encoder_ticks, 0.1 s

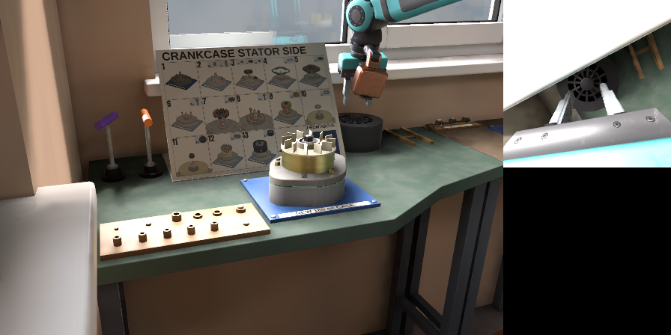R joints 47 6 102 -8 62 -145, 512 -516 122, 3 -20 -98, -98 -19 1, 48. Base. Camera 611 691 396, 14 -92 -36, -99 -15 -1
2579,2117,3204,1962,2759,403,48,0,0,2048

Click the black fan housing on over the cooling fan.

2580,2121,3214,1961,2746,406,48,0,0,2048
